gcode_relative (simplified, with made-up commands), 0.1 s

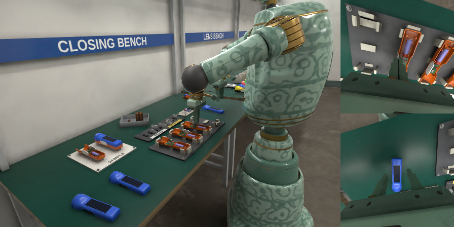R 271 -207 93, 0 0 -100, 36 93 0, 50. L 377 60 49, 1 1 -100, 35 94 1, 1. Base. Camera 248 1013 452, 25 -90 -35, -97 -25 -5

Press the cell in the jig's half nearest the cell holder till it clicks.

T2 G91 G1 X0.0 Y0.0 Z0.0 A0.0 B0.0 C0.0 S0.0
